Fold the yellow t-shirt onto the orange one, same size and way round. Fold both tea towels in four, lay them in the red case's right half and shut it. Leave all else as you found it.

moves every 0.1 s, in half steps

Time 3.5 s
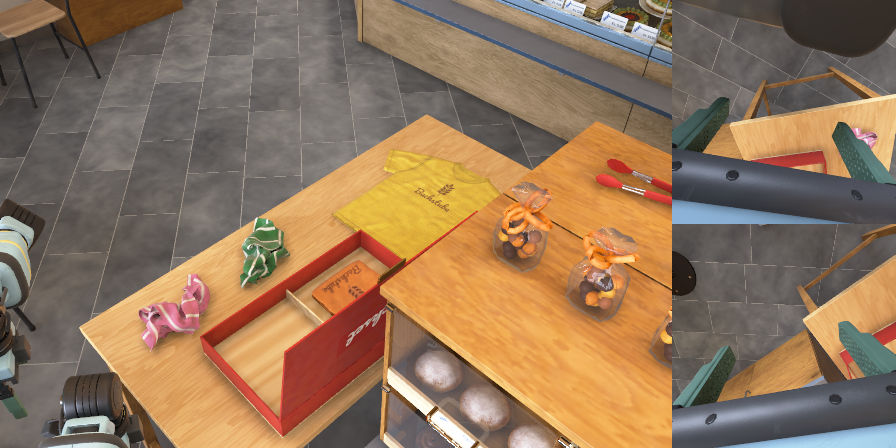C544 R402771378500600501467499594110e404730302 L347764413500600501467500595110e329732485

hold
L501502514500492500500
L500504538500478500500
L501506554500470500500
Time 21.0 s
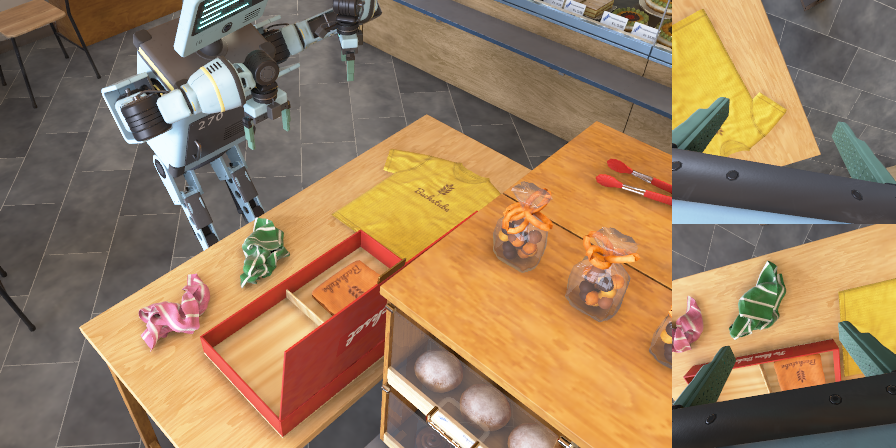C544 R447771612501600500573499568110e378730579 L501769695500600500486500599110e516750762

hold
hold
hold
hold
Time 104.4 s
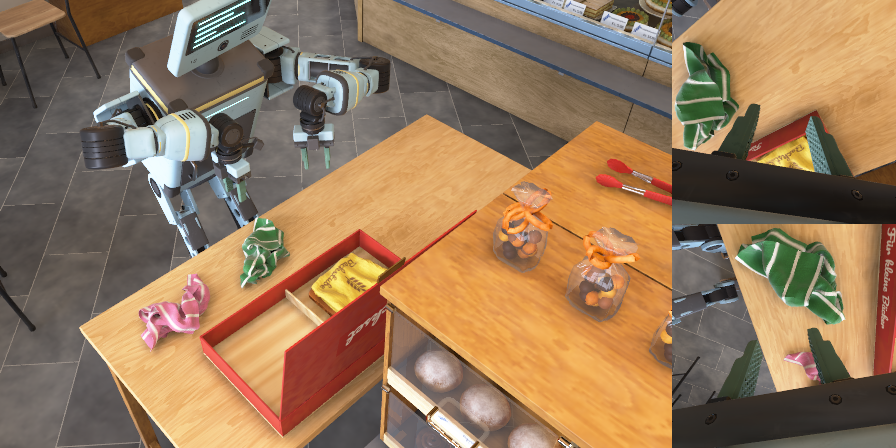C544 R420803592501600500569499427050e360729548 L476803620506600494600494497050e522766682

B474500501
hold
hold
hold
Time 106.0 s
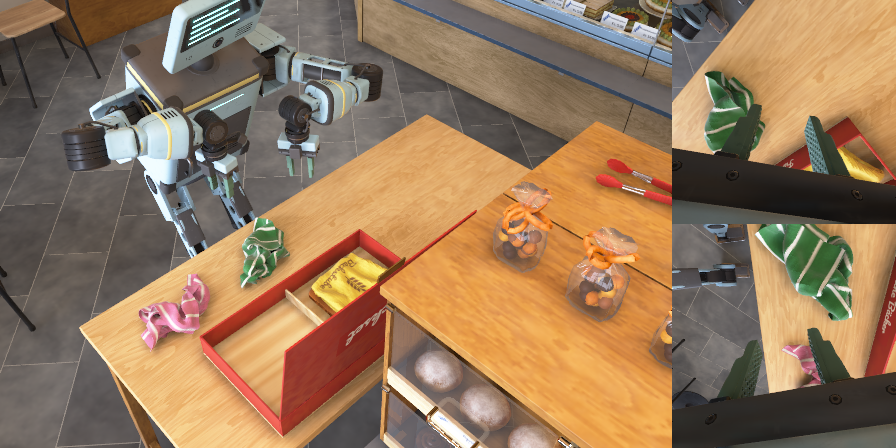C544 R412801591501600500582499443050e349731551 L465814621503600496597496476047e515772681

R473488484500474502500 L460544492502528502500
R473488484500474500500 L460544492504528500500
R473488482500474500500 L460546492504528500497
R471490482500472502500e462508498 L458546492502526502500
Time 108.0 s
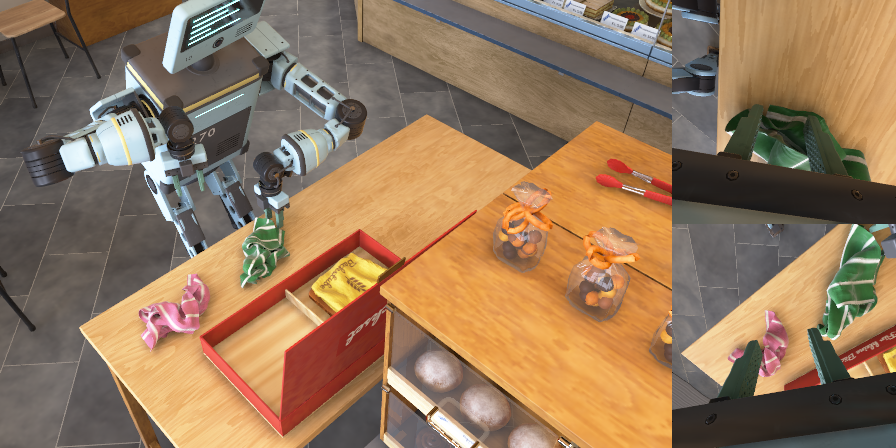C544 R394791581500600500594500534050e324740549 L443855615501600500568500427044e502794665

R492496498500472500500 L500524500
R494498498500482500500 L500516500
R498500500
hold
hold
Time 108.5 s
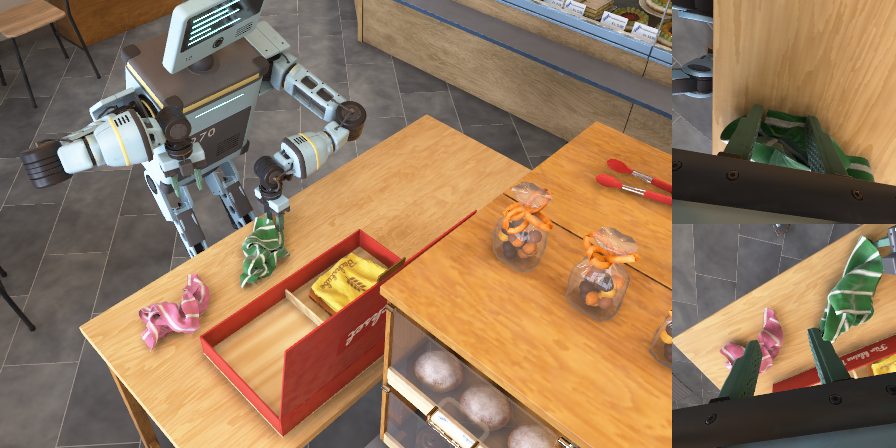C544 R393791581500600500588500547050e323741549 L443858615501600500568500427044e502796665

hold
hold
R502500500
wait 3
L500502500
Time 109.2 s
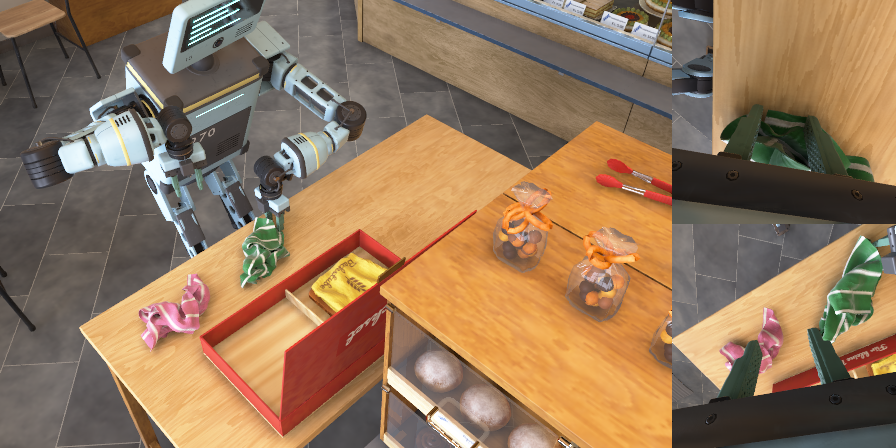C544 R393791581500600500589500546050e323741549 L443858615501600500568500427044e502796665

L500504500
L500506502
L500506502
L500506500
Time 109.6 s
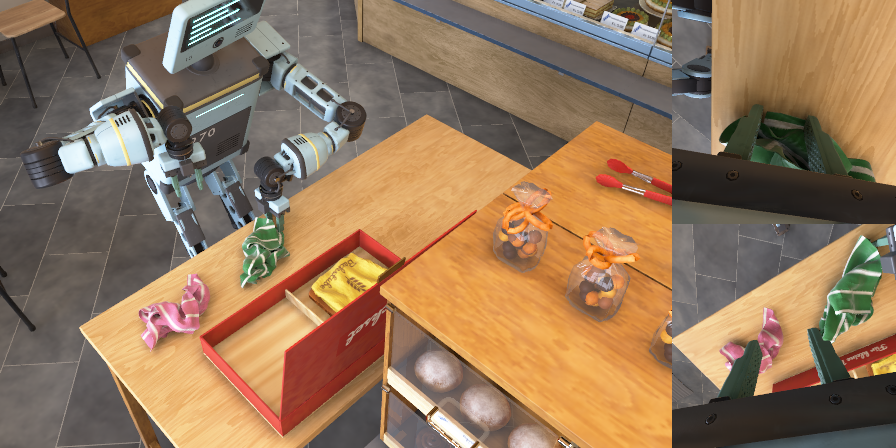C544 R393791581500600500589500546050e323741549 L443859615501600500568500427044e502796666

L500506500
L500506500
L500506500
L500506500500500502493
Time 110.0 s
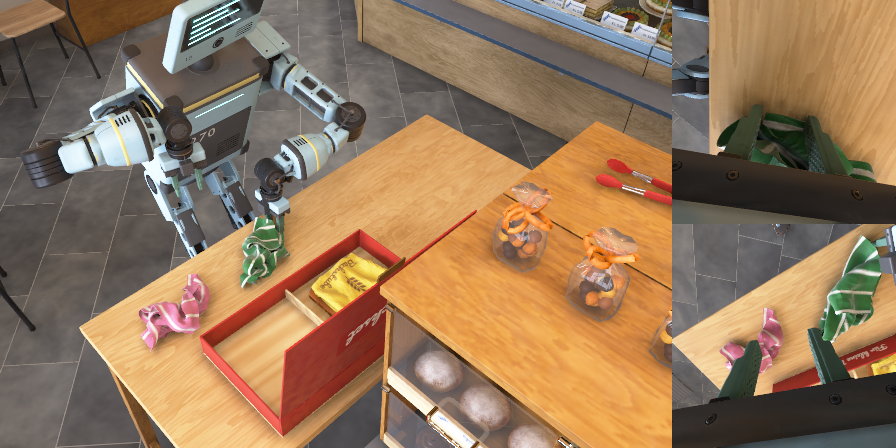C544 R393791581500600500589500546050e323741549 L443860615500600500568500427044e501797666

L500508500
L500508500500500500500
L500506500
L500506500500500498493
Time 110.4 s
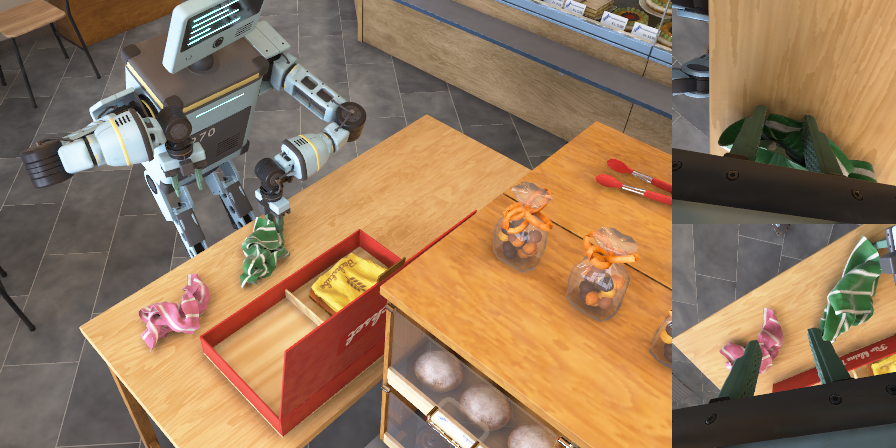C544 R393791581500600500589500546050e323741549 L443860615500600500568500427032e501797666

hold
hold
hold
L502504500500500500493
hold
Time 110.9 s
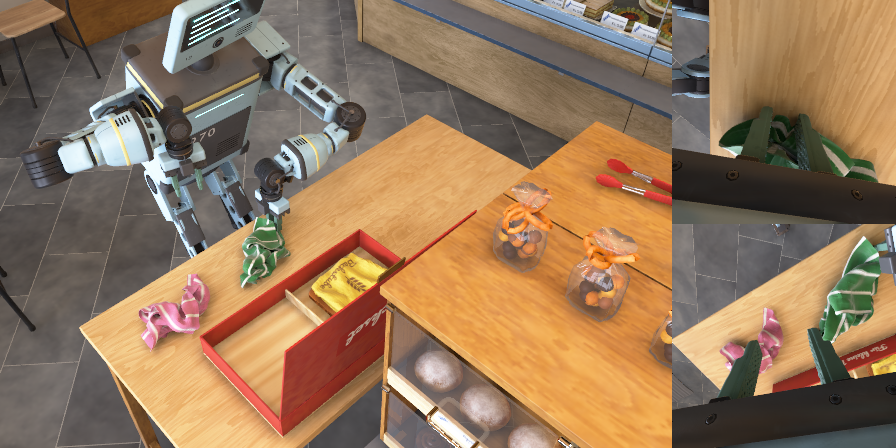C544 R393791581500600500589500546050e323741549 L443860615500600500568500427025e501797666

L500506500
hold
L502506500500500500494
hold
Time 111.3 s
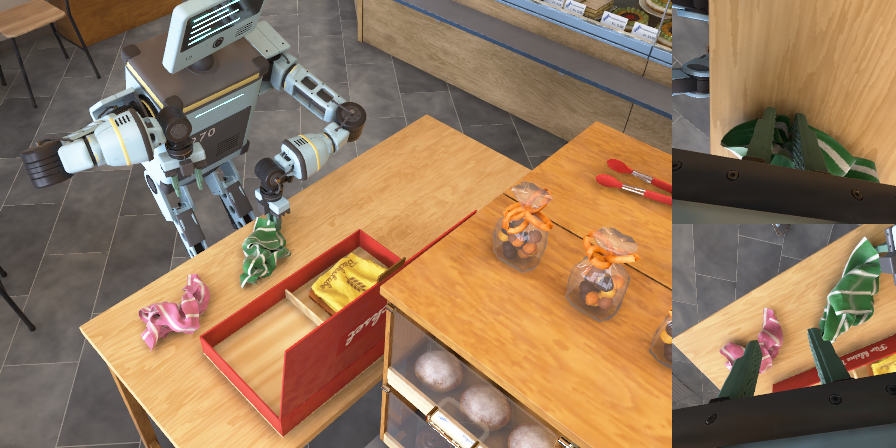C544 R393791581500600500589500546050e323741549 L443860615499600500568500426019e502797666

hold
hold
L502506500500498498493
hold
hold
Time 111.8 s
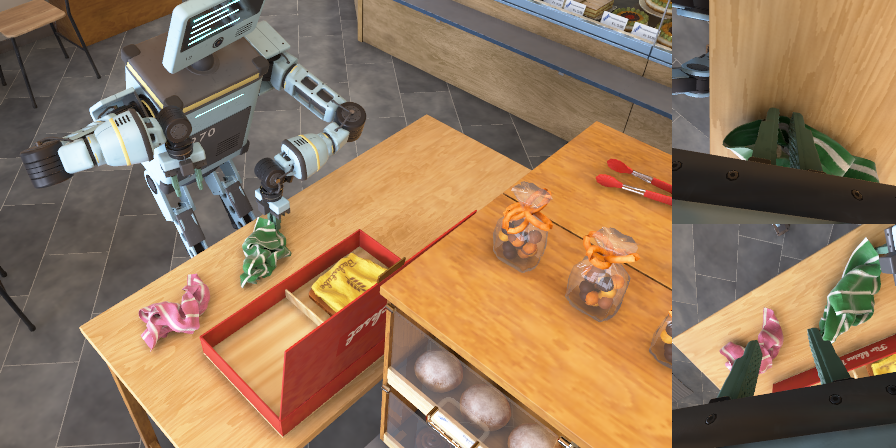C544 R393791581500600500589500546050e323741549 L443860615500600500568500427013e501797666

hold
L500504500500500500496
hold
L502506500500500500497
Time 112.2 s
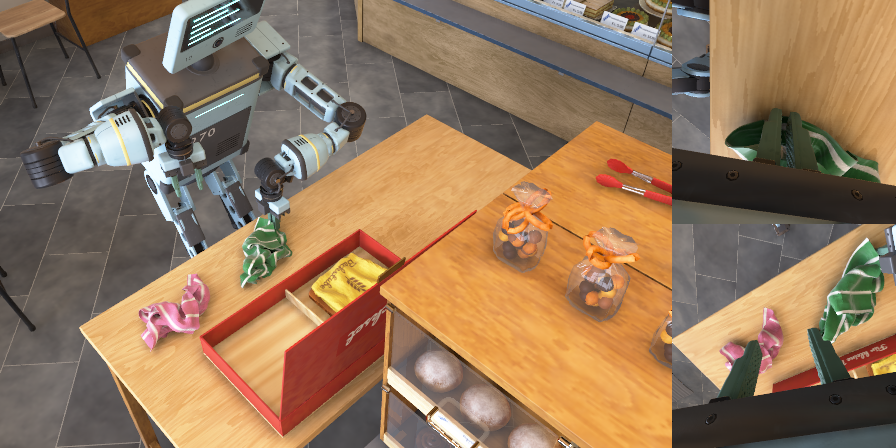C544 R393791581500600500589500546050e323741549 L442860615500600499568500427001e502797666

hold
hold
L502506500502500498500
hold
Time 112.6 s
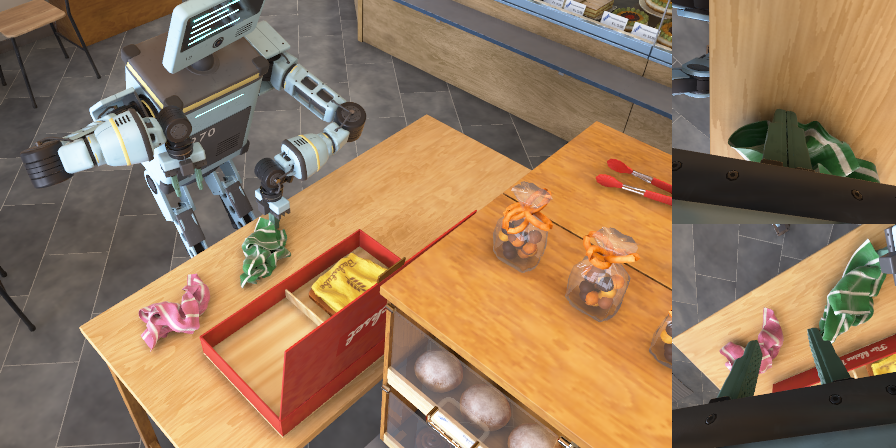C544 R393791581500600500589500546050e323741549 L443860615500600500568500427000e501797666

hold
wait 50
L502500500500500500500
L502498500
L502496500
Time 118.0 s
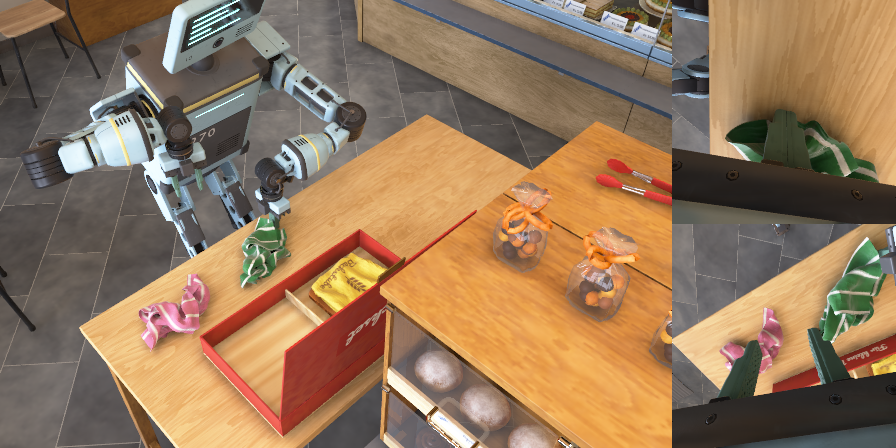C544 R393791581500600500589500546050e323741549 L443860615500600500568500427000e502797666

L500494500
L500492502
L500490502
R500500500 L502484500
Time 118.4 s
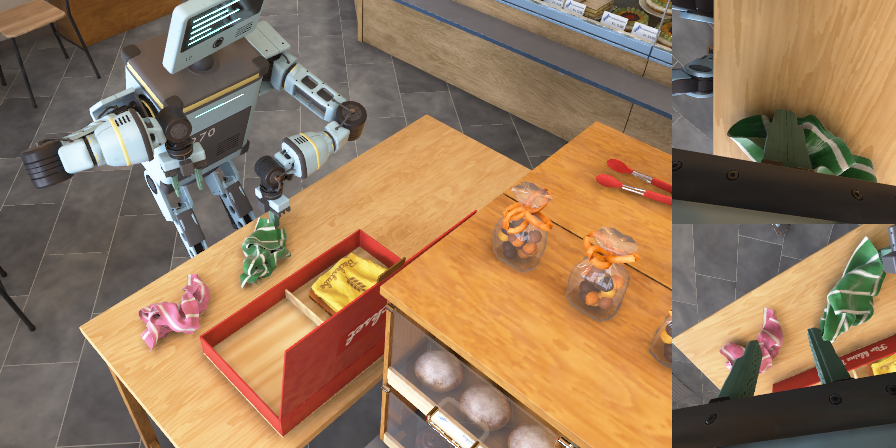C544 R393791581500600500589500546050e323741549 L443858615500600500568500427000e502796666

L504478500
L504476502
L502476502
L502476502
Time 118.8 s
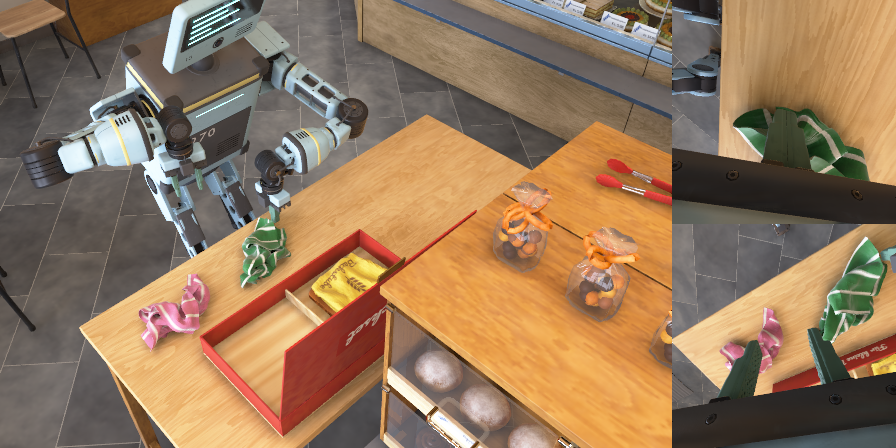C544 R393791581500600500589500546050e323741549 L443853616500600500568500427000e503794666

L502476502
hold
L500496500
hold
hold
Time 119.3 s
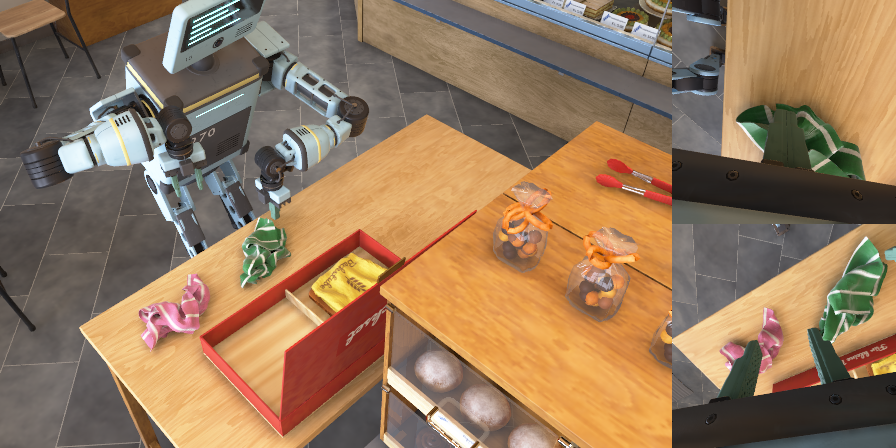C544 R393791581500600500589500546050e323741549 L444850616500600500568500427000e504792666

L502500494500500500513
L505500488500500500527
L505500484
L503500484500500500525
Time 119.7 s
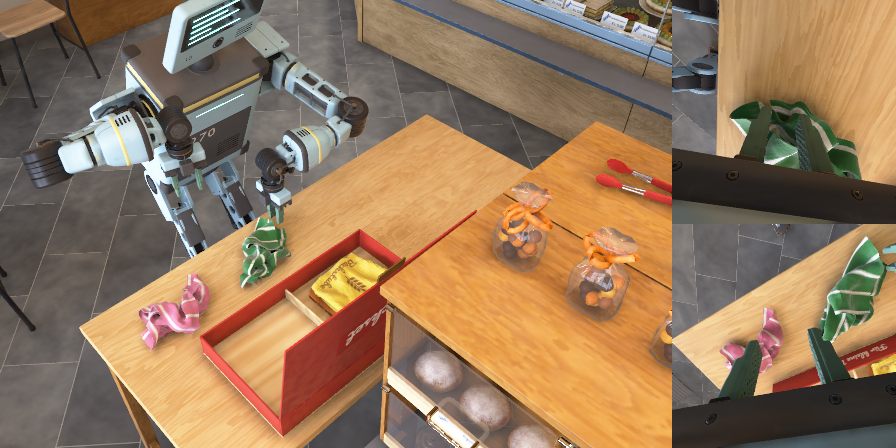C544 R393791581500600500589500546050e323741549 L444850613500600500568500427034e503792665

L503500486
L505502486
L505508488
L501514490
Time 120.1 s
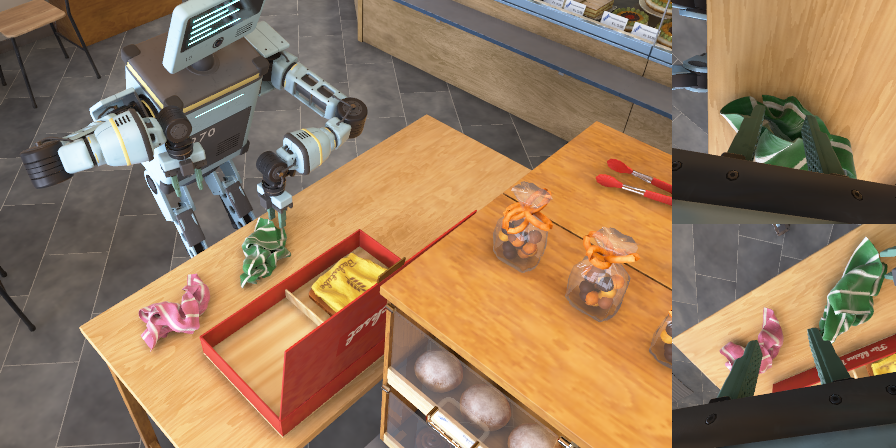C544 R393791581500600500589500546050e323741549 L445851611500600500568500427040e502792664

L500518492
L500520492
L502518496
L500516500
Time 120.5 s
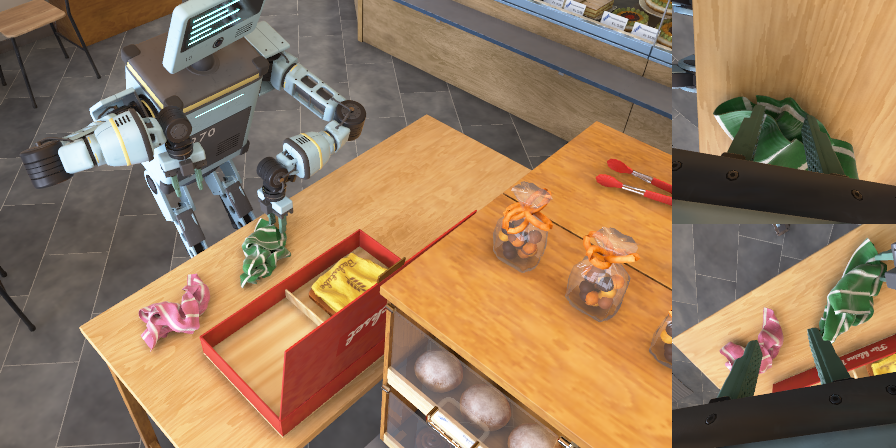C544 R393791581500600500589500546050e323741549 L445855609500600500568500427040e501794664

L500516500
L500516500
L500510500
hold
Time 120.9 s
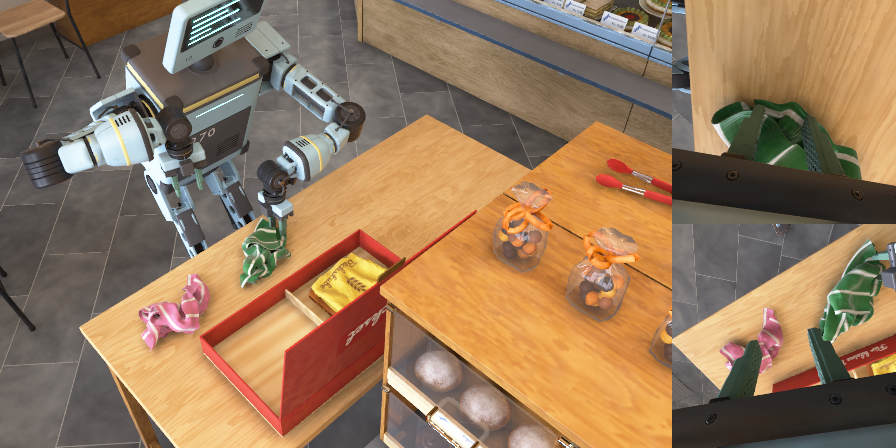C544 R393791581500600500589500546050e323741549 L445858610500600500568500427040e501796664

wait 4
L500502500
L500504500
L500506500
L500508500
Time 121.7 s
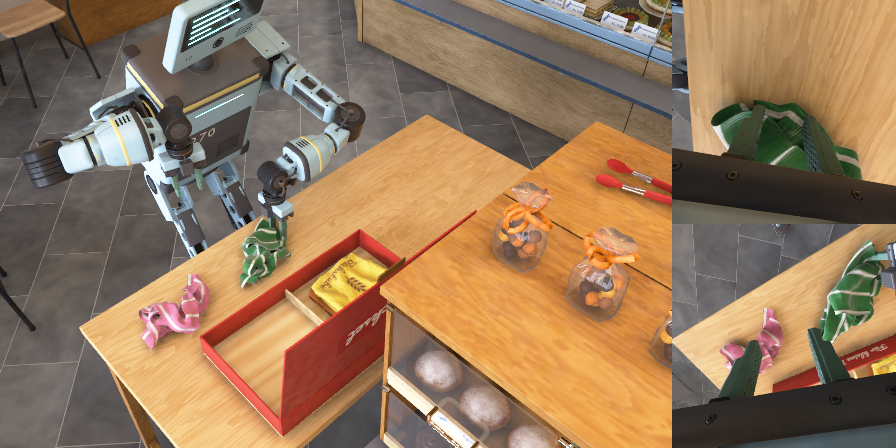C544 R393791581500600500589500546050e323741549 L445859609500600500568500427040e501796664

L500508500
L500508500
L500508500
L500508500498500498494
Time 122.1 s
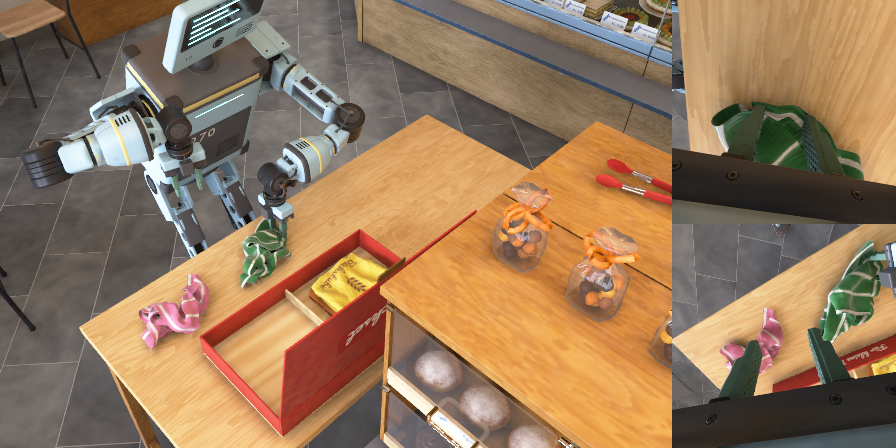C544 R393791581500600500589500546050e323741549 L445860609500600500568500427040e500797664

L500508500
L500508500500500500500
hold
L502508500500500500494
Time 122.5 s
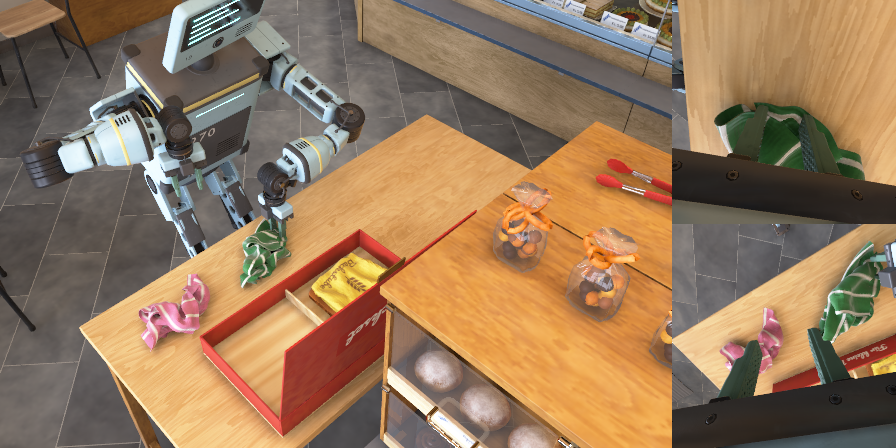C544 R393791581500600500589500546050e323741549 L445860610499600500568500426029e500797664

L502506500
L502506500500498498494
hold
L502506500500500498494
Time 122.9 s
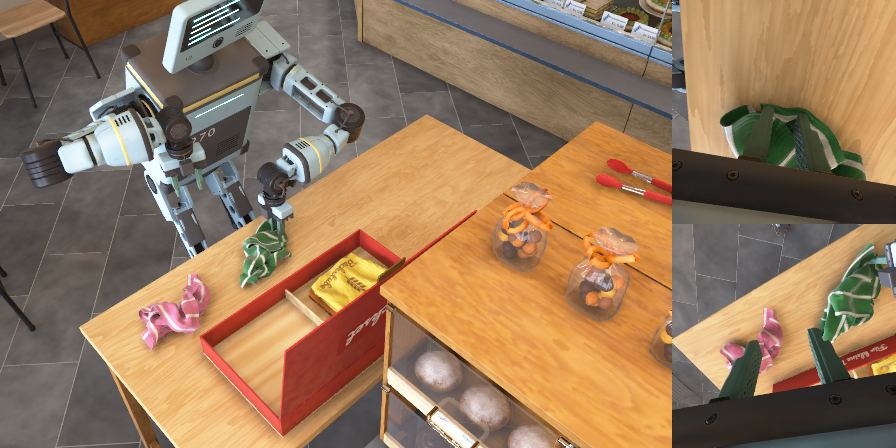C544 R393791581500600500589500546050e323741549 L445860610500600500568500427018e500797664

hold
L502508500500500498494
hold
L504506500500500498496
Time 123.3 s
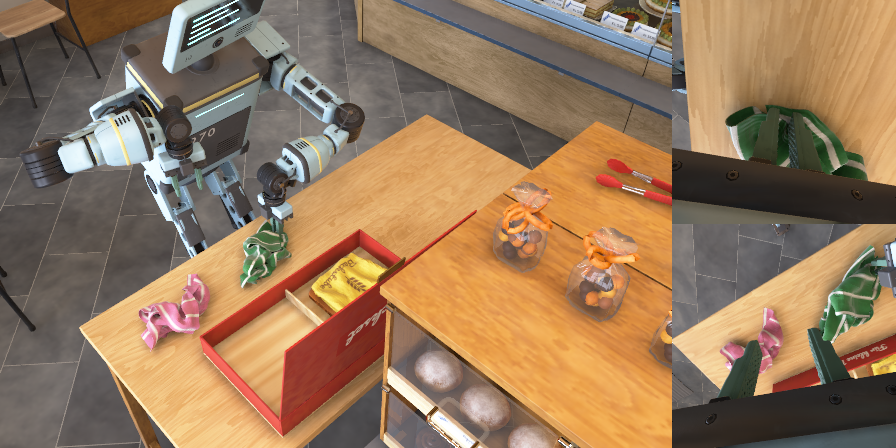C544 R393791581500600500589500546050e323741549 L445860610500600500568500427008e500797664

hold
hold
L502508500
hold
L502506500
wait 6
L502508500
hold
hold
L502506500
hold
hold
hold
hold
hold
L502508500
hold
hold
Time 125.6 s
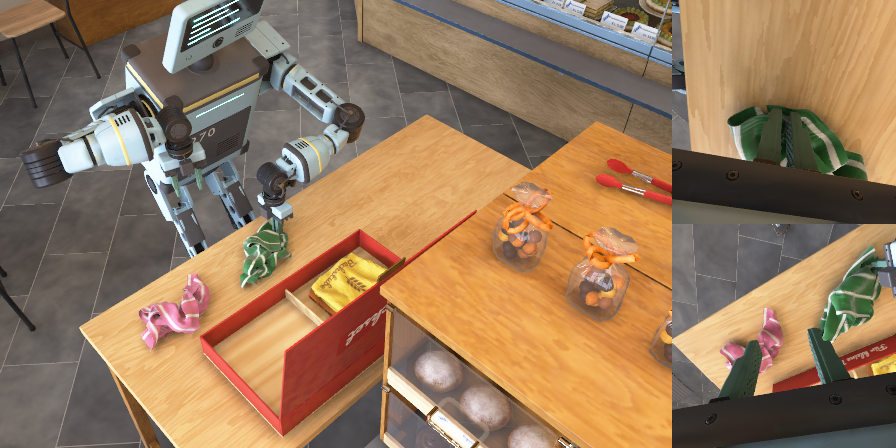C544 R393791581500600500589500546050e323741549 L445860610500600500568500426007e500797664

L502506500
hold
hold
hold
hold
L502508500
hold
hold
L502506500
hold
hold
hold
hold
L502508500
hold
hold
L502506500
hold
hold
hold
hold
L502508500
hold
hold
L502506500
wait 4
L502508500
hold
hold
L502500500
L504500500500498500500
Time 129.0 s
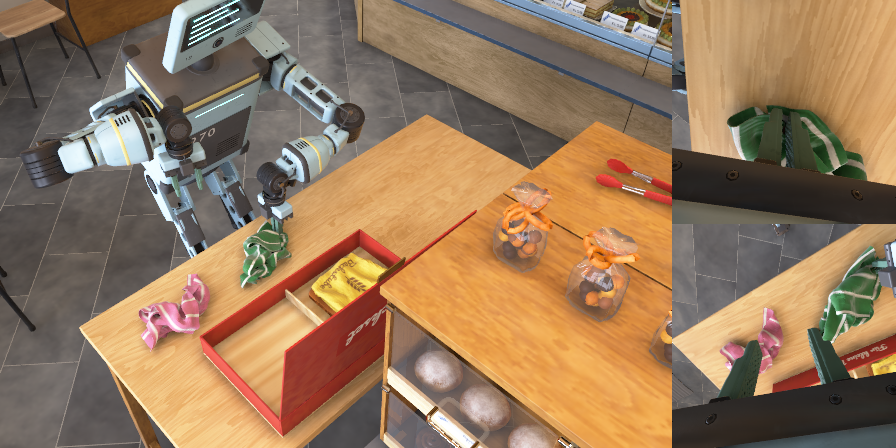C544 R393791581500600500589500546050e323741549 L445860610500600500568500426006e500797664

L504498498498498500495
L502494500
L500492500500500500500
L500490500
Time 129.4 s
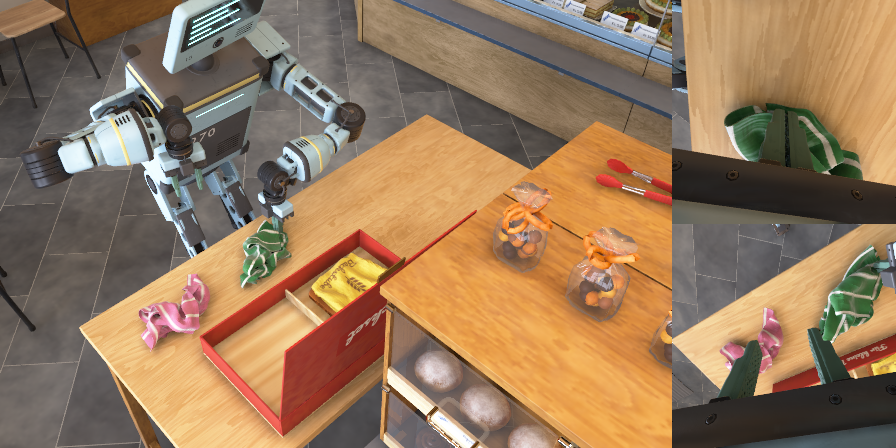C544 R393791581500600500589500546050e323741549 L446858610500600500568500427002e501797665

L502486498
L502484498
L502482498
L500480498
